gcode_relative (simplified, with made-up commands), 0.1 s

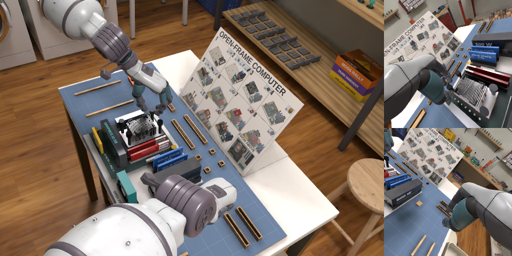R 750 -428 182, 0 0 -100, 95 32 0, 8, tips 21 38 153, 23 79 155, 8 55 93. L 772 22 109, -1 -1 -100, -89 46 0, 24, tips 21 -35 153, 34 -80 154, 9 -80 154. Camera 501 -738 926, 33 58 -75, 91 -41 8

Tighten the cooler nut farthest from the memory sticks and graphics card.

T1 G91 G1 X-0.1 Y-0.2 Z0.0 A0.0 B0.0 C0.0 S8.4
T2 G91 G1 X0.0 Y-0.2 Z0.0 A0.0 B0.0 C0.0 S24.0
